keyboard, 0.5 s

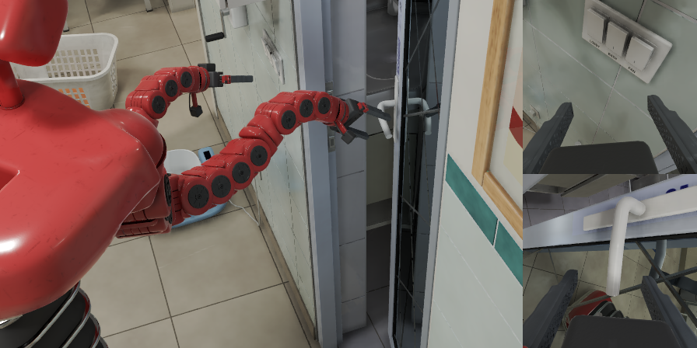R 169 1257 1487, 67 65 37, 70 -71 -1, 68. L -183 1215 1675, 57 51 64, 82 -29 -49, 80. Camera 2352, -6 68 73, 100 9 0

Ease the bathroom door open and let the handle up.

R> a34 r17 s9 z12 L> w1
